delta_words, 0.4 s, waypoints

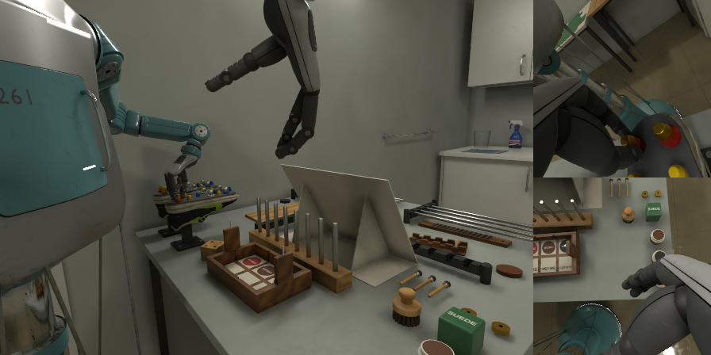R -20 -8 393, -68 66 32, 71 69 10, 96, tips 15 -12 123, 21 106 124, 4 106 125. L -301 231 972, 1 100 0, 54 0 84, 4, tips 16 -34 124, 15 -60 126, 7 -45 63. Base. Camera 416, -1 18 98, 100 4 0

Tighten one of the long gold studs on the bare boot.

R left 1t500500500i500500500 L right 1 away 1 cw 3 open 4t501502500i500497499m500500501 B500500500
